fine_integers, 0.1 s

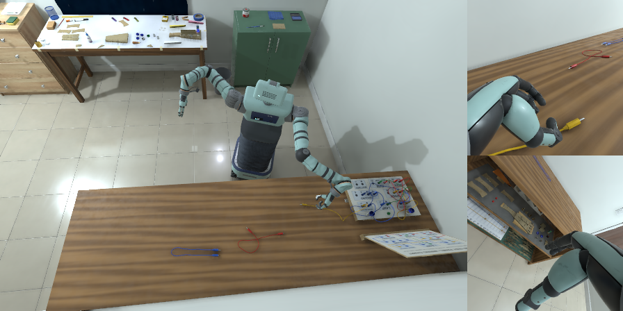R 244 -551 191, -1 -15 -99, 100 -1 -1, 81, tips 13 -10 103, 18 89 104, 3 90 105. L 650 407 68, 3 -65 -76, -100 -4 0, 14, tips 14 -21 91, 14 -58 91, 6 -37 63. Base. Camera 1213 -57 1389, -50 -6 -86, -21 98 5
24433,-55126,19141,21600,21404,-1753,8060,1262,-1036,10330,1782,8898,10428,339,8962,10528,64957,40725,6812,18494,-17767,6911,1409,1426,-2052,9073,1447,-5774,9143,561,-3667,6276,0,0,0

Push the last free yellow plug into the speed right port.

24409,-55126,19142,21598,21398,-1757,8060,1262,-1036,10329,1782,8898,10428,339,8962,10528,65092,39880,4248,18226,-17365,7299,1429,1472,-1986,9141,1449,-5765,9137,511,-3641,6266,-4,17,0
